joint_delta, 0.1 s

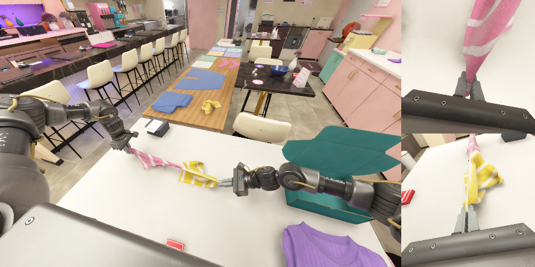R joints 63 33 -100 105 -23 2 -126, 423 2 61, -6 82 -57, 100 7 0, 3. L joints 92 61 -122 81 -60 5 25, 482 550 53, 0 0 -100, -100 -7 0, 9. Torso joints 756. Base. Head 15 45. Camera 129 22 675, 68 18 -71, 26 -97 0

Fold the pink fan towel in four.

R500503500501500501499497 L499502498485501506487497 B500500500
